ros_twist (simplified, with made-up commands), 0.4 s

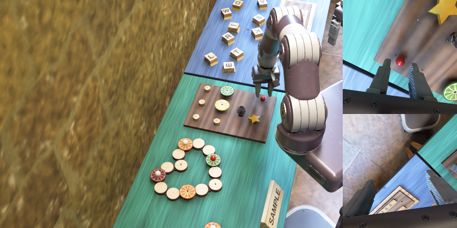R 313 -272 278, 0 0 -100, 0 100 0, 94. L 419 -25 54, -1 1 -100, 53 85 0, 35. Base. Camera -465 890 1376, 57 -33 -75, -56 -83 -7

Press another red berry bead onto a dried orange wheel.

right_twist: {linear: {x: 0.000, y: 0.000, z: 0.000}, angular: {x: 0.00, y: 0.00, z: 0.00}}
right_gripper: {position: 0.094}
left_twist: {linear: {x: 0.001, y: 0.005, z: 0.000}, angular: {x: 0.00, y: 0.00, z: 0.00}}
left_gripper: {position: 0.035}
cmd_vel: {linear: {x: 0.000, y: 0.000}, angular: {z: 0.000}}
